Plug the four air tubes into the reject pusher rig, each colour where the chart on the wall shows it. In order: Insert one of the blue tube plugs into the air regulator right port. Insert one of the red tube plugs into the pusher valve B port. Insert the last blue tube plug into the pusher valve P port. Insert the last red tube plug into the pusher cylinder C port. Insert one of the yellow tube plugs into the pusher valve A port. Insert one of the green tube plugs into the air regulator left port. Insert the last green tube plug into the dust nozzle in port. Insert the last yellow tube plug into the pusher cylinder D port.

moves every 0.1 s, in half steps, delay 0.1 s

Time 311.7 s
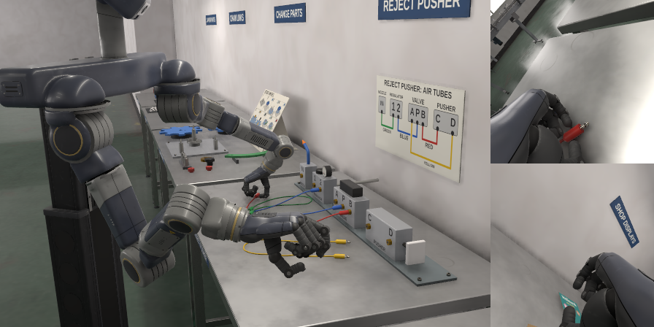C514 R527595458558579478581441502014t517526606i517567607m506544575r490540566l478539559e444616517 L505653725500600501593500464011t517471606i518435607m507457574r490460566l478461560e467566690

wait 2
Lt500495501i500504501
hold
Li500504501
Li501504501
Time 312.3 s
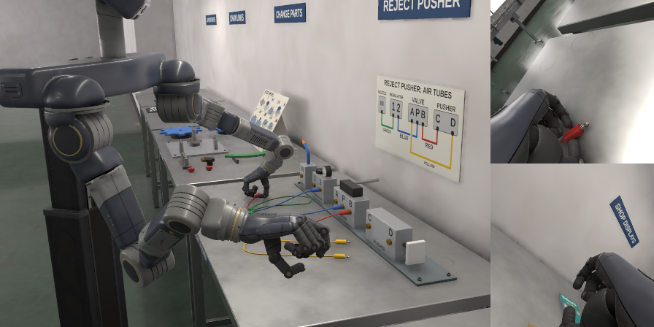C514 R527595458558579478581441502014t517526606i517567607m506544575r490540566l478539559e444616517 L505653725500600501593500464006t517468606i518438607m507457574r490460566l478461560e467566690

Lt501498500i501504501
Li500505501
Lt501498498i500504498
Lt501487492i502512492m500500498r500499498l501499498
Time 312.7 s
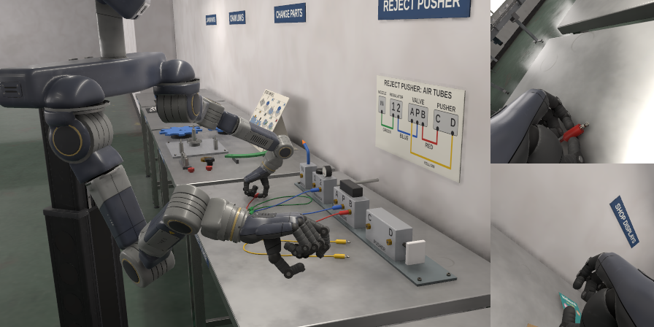C514 R527595458558579478581441502014t517526606i517567607m506544575r490540566l478539559e444616517 L505653725500600501593501464002t517467607i518442608m507457574r490460566l478461560e467566690

Lt503478485i505519485m500500497r500500497
Lt503476484i505520485m500500497r500500497l501500497
Lt504477486i505522486m500500497r500500497l500500497
Lm500500497r500500497
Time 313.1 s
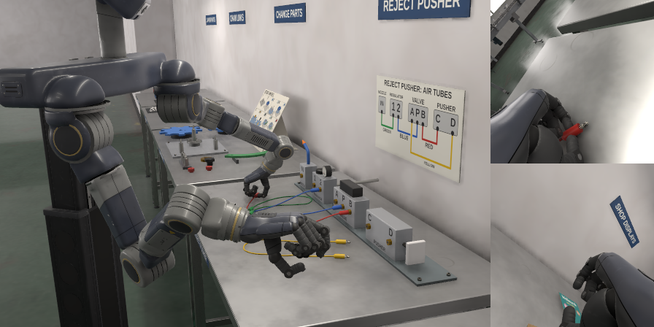C514 R528595458558579478581441502014t517526606i517567607m506544575r490540566l478539559e444616517 L505654725500600501593500464000t517464604i519443605m507457571r490460563l479460558e467566690

Lm500500497r500500497l500500498
Li505522485m500500497r500500497l501499498
hold
L500494493m500500497r500499497l500499498
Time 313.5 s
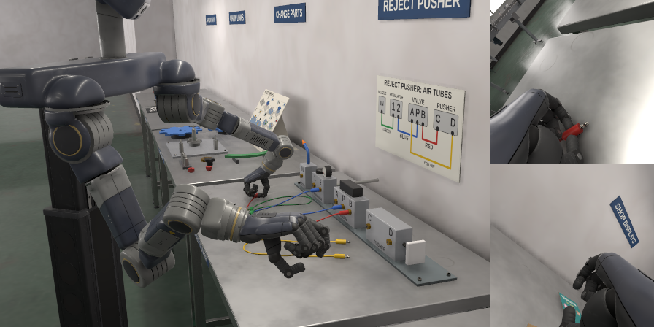C514 R527595458558579478581441502014t517526606i517567607m506544575r490540566l478539559e444616517 L505653725500600501593500464000t518464605i519443606m507457567r490460560l479460555e467566690

L503480485
L508466470496504498500i505522484m500500497l500500498
L515460450494512494500
L523460427491518492500m500499499r499499499l500499499e482474508
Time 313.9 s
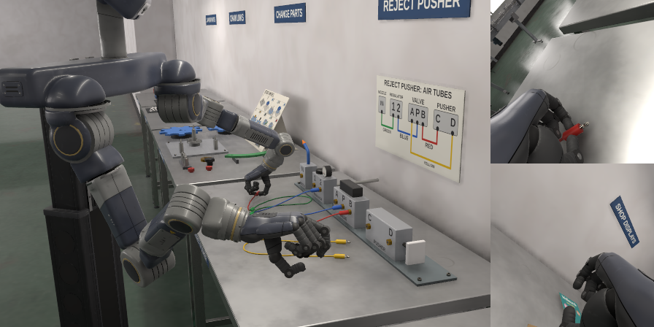C514 R528595459557579478581441502014t517526606i517567607m506544575r490540566l478539559e444616517 L507650722501600499593499462000t518464605i519443607m507456564r490459557l479459552e466564691

L529464410490522490500e490478506
L536470401489524488500e495486503
L538474397489522488500i505522483m500499499r500498499e503494501
L539478395490522490500e515500498
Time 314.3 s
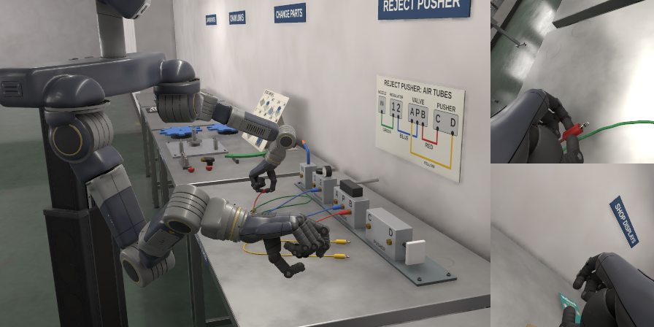C514 R527595458558579478581441502014t517526606i517567607m506544575r490540566l478539559e444616517 L514642703507599491585489448000t518464605i519443607m507456563r490458556l478458551e462559693

L539482395491522489500e523504496
L539484395490522487500e525506495
L539486395489522485500e530512492
L540488394491522484500e540514489
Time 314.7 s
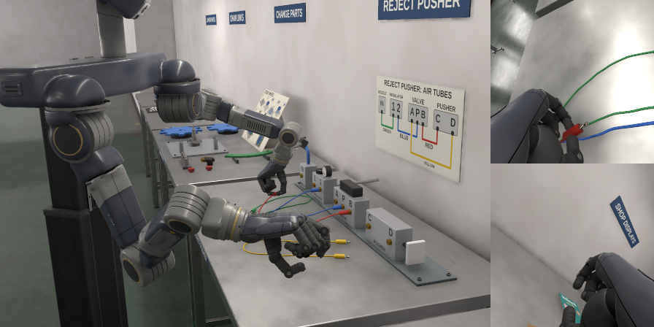C514 R528595458558579478581441502014t517526606i517567607m506544575r490540566l478539559e444616517 L524638676515597482572477434000t518464605i519443607m507455562r490457556l478458551e468560691

L540490394492522486500e548512487
L540490394492522486500e552516482
L541492395493520483500e554516478
L542494397493520483500e557516474
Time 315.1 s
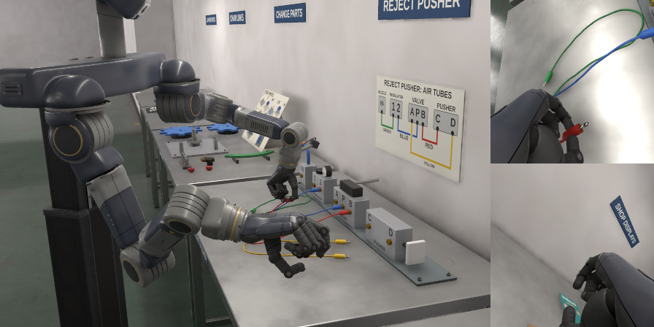C514 R528595458557579478581441502014t517526606i517567607m506544575r490540566l478539559e444616517 L533636655520594474558467426000t518464605i519443607m507455562r490457556l478458551e477562689

L542496397493522483500e560518468
L542498397495522482500e561516465
L545502398494522481500e560516461
L546504400494522481500e557518455
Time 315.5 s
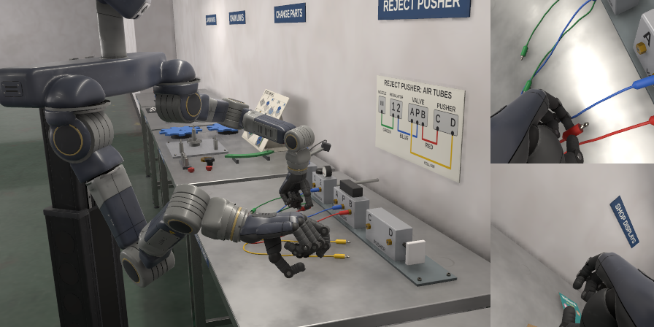C514 R528595458558579478581441502014t517526606i517567607m506544575r490540566l478539559e444616517 L543635631527590466541457419000t518464605i519443607m507455562r490457556l478458551e490566682

L548508403494522478500
L545512414496522477500e534542455
L541516430494520478500e513562458
L535518452495518480500e496560470
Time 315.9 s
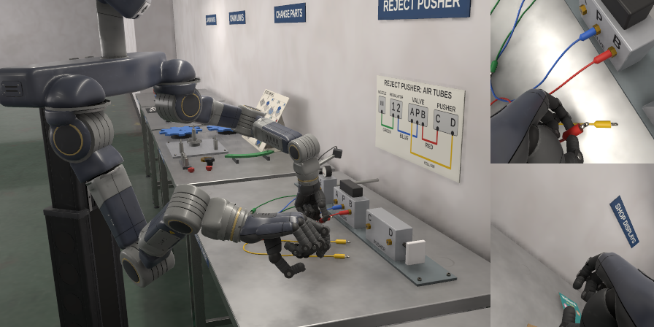C514 R528595458558579478581441502014t517526606i517567607m506544575r490540566l478539559e444616517 L555637609534583457519449416000t518464605i519443607m507455562r490457556l478458551e501572671

L527518475497514483500e486550480
L516514491498508489500e484536488
L504506500
hold
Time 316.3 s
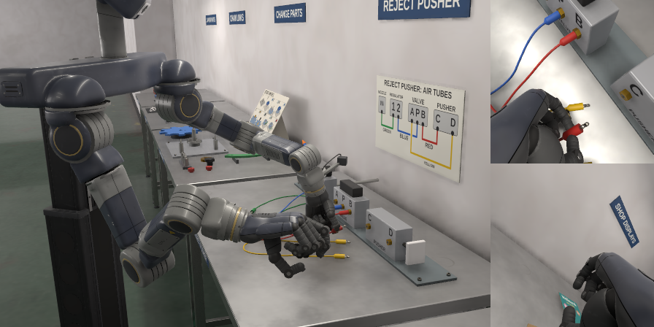C514 R527595458558579478581441502014t517526606i517567607m506544575r490540566l478539559e444616517 L561641602538578451503445416000t518464605i519443607m507455562r490457556l478458551e499583667

hold
hold
L508498502499500505500
L519498505495498512500
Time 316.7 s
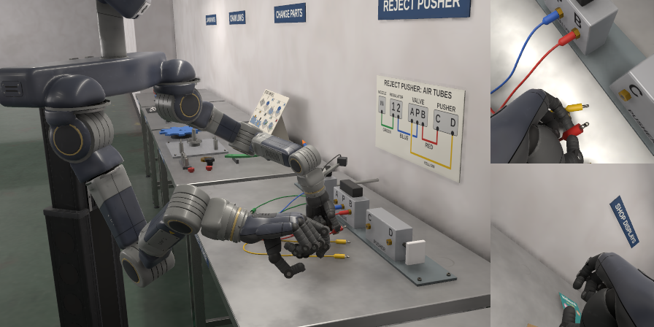C514 R527595458558579478581441502014t517526606i517567607m506544575r490540566l478539559e444616517 L561641602538578450504445416000t518464605i519443607m507455562r490457556l478458551e498583667

L525498507494498517500
L526498508494498522500
L526498508493496525500
L526498506493496525500
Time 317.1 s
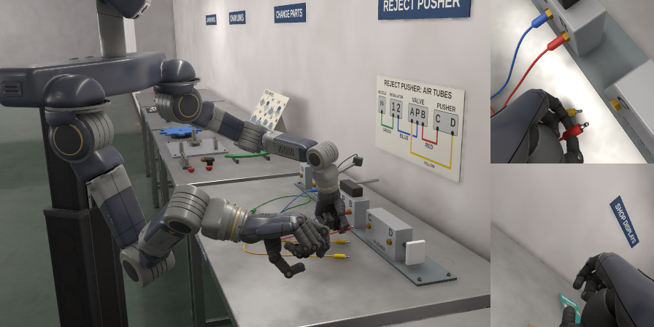C514 R528595458558579478581441502014t517526606i517567607m506544575r490540566l478539559e444616517 L567641604527581448513443419000t518464605i519443607m507455562r490457556l478458551e502582664

L526498506496496521500t503478487i505522482
L524496505496498516500
L519496505
L515498505
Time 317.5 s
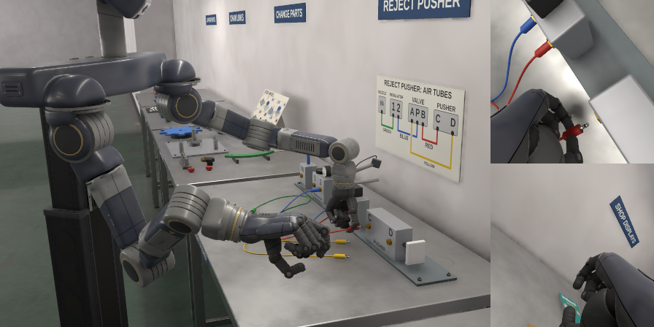C514 R528595458558579478581441502014t517526606i517567607m506544575r490540566l478539559e444616517 L573641605516582445524443422000t517464605i519443607m507455562r490457556l478458551e509579658

L512498505
L511498503500498500500
L505500501
L500502500
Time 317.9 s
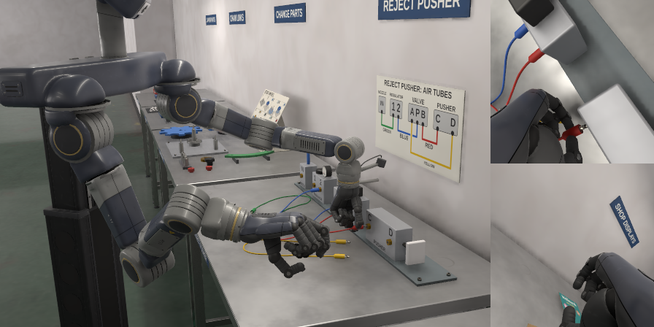C514 R527595458558579478581441502014t517526606i517567607m506544575r490540566l478539559e444616517 L576641606516582445525442422000t516464605i519443607m507455562r490457556l478458551e510578657

L500504500
hold
L500498500
L503494501501498502500
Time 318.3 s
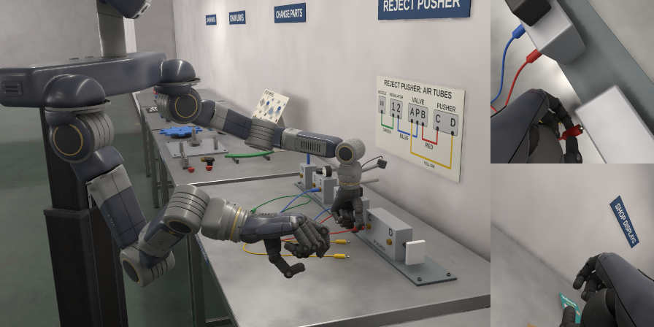C514 R527595458558579478581441502014t517526606i517567607m506544575r490540566l478539559e444616517 L576642606517582445524442422000t516464605i519443607m507455562r490457556l478458551e510578656

L507494500500496504500
L509496499499494505500
L507496500
hold
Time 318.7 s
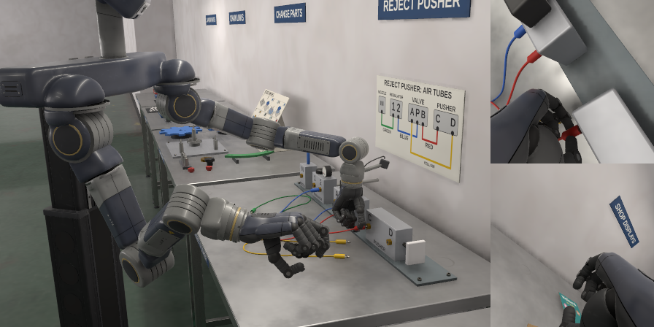C514 R527595458558579478581441502014t517526606i517567607m506544575r490540566l478539559e444616517 L577641606515582445529443423000t516463605i519443607m507455562r490457556l478458551e512578654

hold
L511496503499494503500
L516494504498490508500
L519494505497488511500
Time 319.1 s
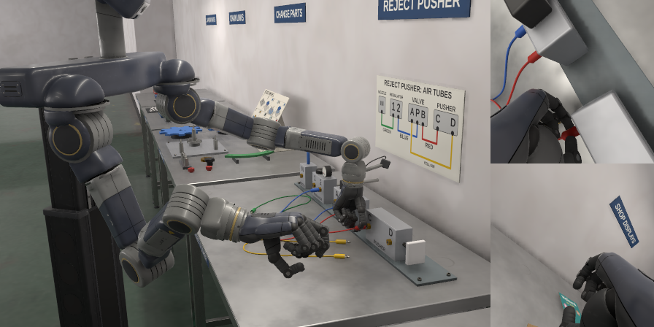C514 R527595458558579478581441502014t517526606i517567607m506544575r490540566l478539559e444616517 L578641606515582445534444425000t515463605i519443607m507455562r490457556l478458551e513577652

L522494506497486511500
L525494507496486509500t508479488
L527494507497488506500t508478486i505522484
L525496507500498500500e514484488
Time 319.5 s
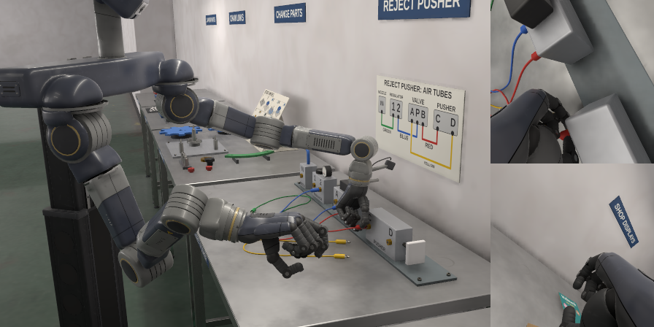C514 R527595458558579478581441502014t517526606i517567607m506544575r490540566l478539559e444616517 L579641606513582444545445430000t513463604i519443607m507455562r490457556l478458551e516576649

L519498505502508492500e505488501
L516496507501508490500
hold
hold
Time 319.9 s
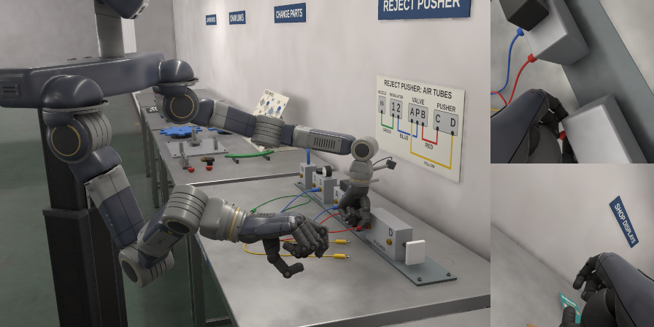C514 R527595458558579478581441502014t517526606i517567607m506544575r490540566l478539559e444616517 L580641606514582444541444428000t512462604i518442608m507455562r490457556l478458551e516575649

L509498504502510492500
L502498503504518484500
L495500503503520482500
L491500501503518485500
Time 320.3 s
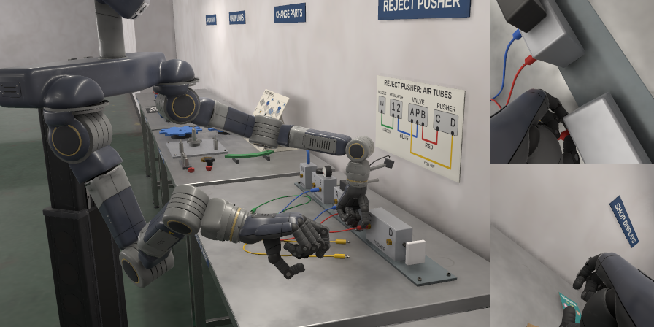C514 R527595458558579478581441502014t517526606i517567607m506544575r490540566l478539559e444616517 L580641606516582445531443424000t514462604i518443608m507455562r490457556l478458551e514576652

L493500500502512492500
hold
hold
L497500499t503483490i504518488
L500498500t501494497i501507497
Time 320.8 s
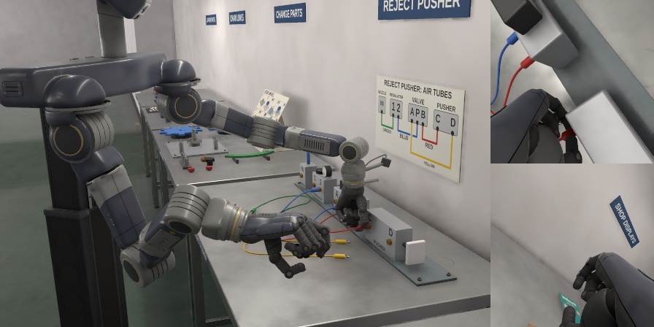C514 R528595458558579478581441502014t517526606i517567607m506544575r490540566l478539559e444616517 L579641606516582445523443421000t516463605i519443607m507455562r490457556l478458551e512577655

Lt500501500i500499500
Lt500502500i500498500
L494494501t500503501i500497499
L489488504t501504501i500497499
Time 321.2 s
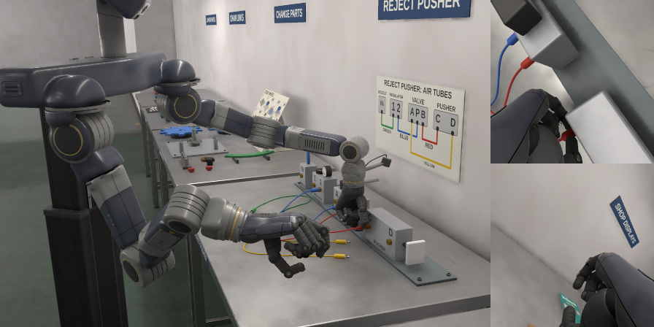C514 R527595458558579478581441502014t517526606i517567607m506544575r490540566l478539559e444616517 L579641606516582445523443421002t516465605i518440608m507455562r490457556l478458551e512577655

L481480506502500499500t501506501i499494500m500501505r500502504l501502502
L473472509505502497500t501504500i499496500m500502507r500501503l500501503
L459462509522506490500t501502500m500501508r500502507l501502506e492480526
L451456507538512483500m500500506r500501504l500501504e502466520
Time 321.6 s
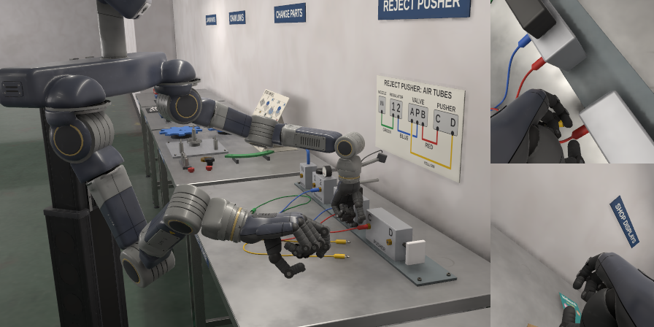C514 R528595458558579478581441502014t517526606i517567607m506544575r490540566l478539559e444616517 L576637608516583446522444420010t517471606i518435608m507456567r490458558l479460553e510576659

L450466501550520483500m499500505l500500503e518462499
L455486498559528489500r500500502l500500502e534466471
L467514498557532502500r500500502e539476455
L478536501549534513500m500500501r500500502
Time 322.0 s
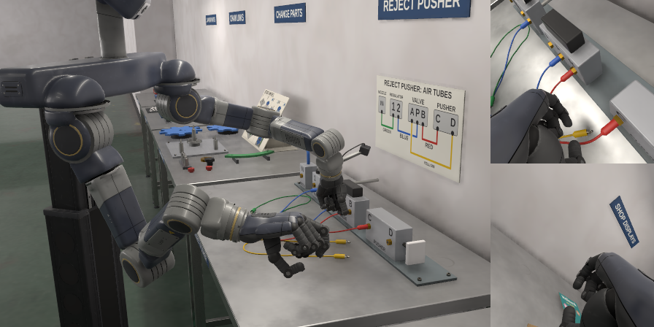C514 R527595458558579478581441502014t517526606i517567607m506544575r490540566l478539559e444616517 L566631610521595476503475403010t517471606i517435607m506457573r490459563l478460558e513569659

L487548505533530521500r500500502l501500501
L494552506516522523500
L498546504507514517500r500501501
L497536502503508510500
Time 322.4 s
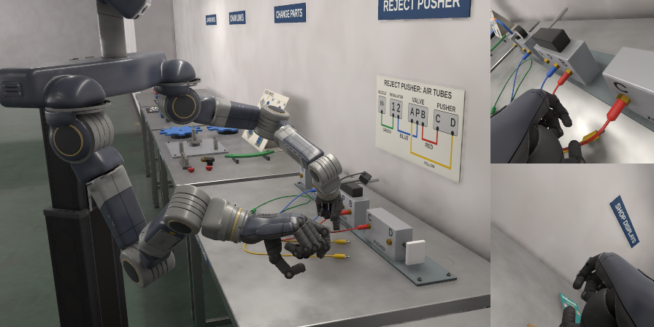C514 R528595458558579478581441502014t517526606i517567607m506544575r490540566l478539559e444616517 L562641612505600499482500402010t517471606i517435607m506457574r490459565l479461559e518569650

L498520501
L497506499499500503500
hold
hold
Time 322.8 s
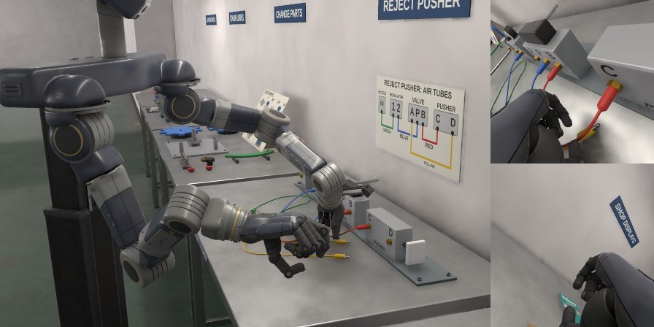C514 R527595458558579478581441502014t517526606i517567607m506544575r490540566l478539559e444616517 L562646612500600500479500402010t517471606i517435607m506457574r490460566l479461559e518571648

L501508502e503498494
L504520502e502504492
L504524502499498498500e501510490
L501524502
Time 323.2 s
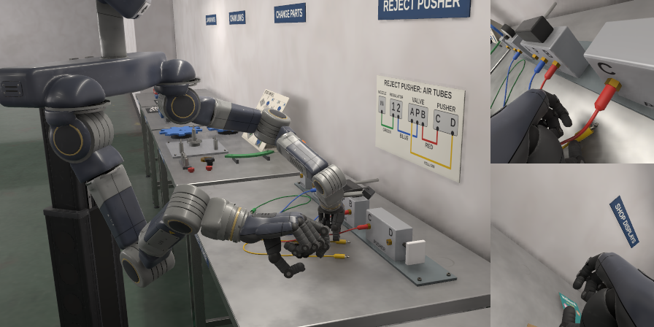C514 R527595458558579478581441502014t517526606i517567607m506544575r490540566l478539559e444616517 L563650612500600500479500402010t517471606i517435607m506457574r490460566l479461559e518572647

L500520500
L497514499
hold
L497502499t500500501i500500501
